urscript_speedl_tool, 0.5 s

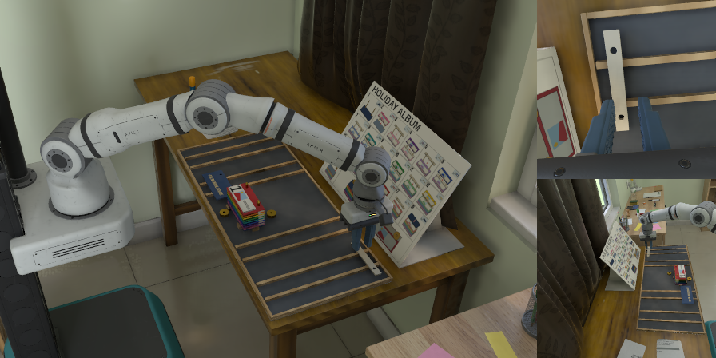R 229 1051 1142, -1 100 0, -92 -1 -40, 22. Camera 1112, 0 60 80, 100 -1 0

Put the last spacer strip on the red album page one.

speedl(in_tool([0.017, -0.010, 0.012, 0.00, 0.00, 0.00]), a=5)
rq_move(204)
